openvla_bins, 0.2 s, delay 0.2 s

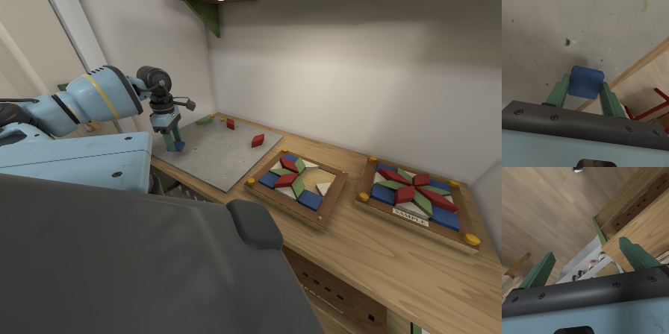R 292 178 1, 0 78 63, -37 -58 72, 110. L -272 -84 618, 1 77 63, -2 63 -77, 50. Base. Head 68 39. Camera 1201, 0 -78 -63

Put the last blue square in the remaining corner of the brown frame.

128 128 128 128 128 128 255 163 133 120 127 116 119 93 128 128 128 128 128
